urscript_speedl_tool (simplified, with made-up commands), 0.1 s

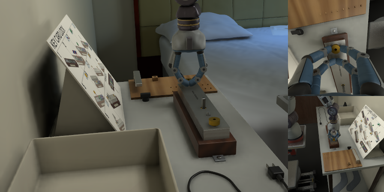R 112 324 953, 0 100 0, 100 0 -6, 17, tips 19 -17 146, 18 16 146, -18 4 142, -18 -6 142. Camera 1205, -2 36 93, 100 5 0

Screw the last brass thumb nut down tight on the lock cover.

speedl(in_tool([0.000, 0.013, 0.003, 0.00, -0.01, -0.83]), a=5)
rq_move(218)
set_thumb([0.000, 0.000, 0.000])
set_index([0.000, 0.011, 0.001])
set_middle([0.000, 0.011, 0.001])
set_ring([0.000, -0.011, 0.001])
